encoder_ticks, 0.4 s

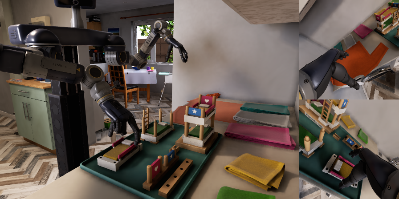R joints 57 94 -106 118 49 -58 73, 462 -184 75, 0 -1 -100, 100 7 0, 96, tips 15 -12 123, 24 105 124, 6 105 125, -10 40 66, -21 39 60. L joints 96 85 -41 101 91 -102 3, 350 454 311, 0 0 -100, -100 0 0, 96, tips 15 12 123, 21 -106 124, 4 -106 125, -13 -107 122, -28 -104 102. Torso joints 616. Base. Camera 888 -669 374, -53 81 -25, 84 54 -1
2691,3119,843,3395,2604,1382,2883,96,15,-12,123,24,105,124,6,105,125,-10,40,66,-21,39,60,3137,3014,1576,3196,3089,891,2086,96,15,12,123,21,-106,124,4,-106,125,-13,-107,122,-28,-104,102,616,0,0,2048

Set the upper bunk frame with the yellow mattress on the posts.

2687,3087,816,3385,2560,1387,2894,82,15,-1,124,24,92,125,6,96,125,-10,40,66,-21,39,60,3137,3014,1576,3196,3089,891,2086,96,15,12,123,21,-106,124,4,-106,125,-13,-107,122,-28,-104,102,616,0,0,2048
